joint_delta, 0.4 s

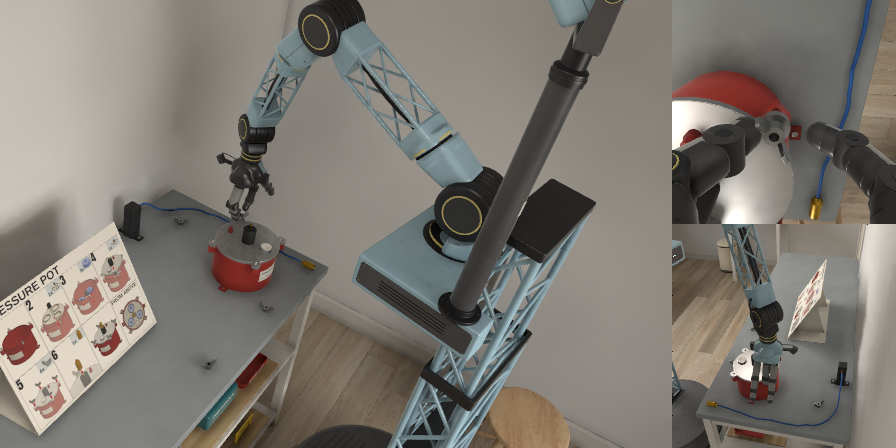R joints -7 57 -13 101 28 25 51, 717 -37 152, 0 0 -100, 22 -98 0, 33, tips 0 -29 176, 30 120 161, 0 27 178, -30 125 157. Torso joints 754. Camera -314 1270 1355, 39 -72 -58, -77 -60 23

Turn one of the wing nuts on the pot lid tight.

R535501494498504504492502t500498500i500504496m500500500r500500500
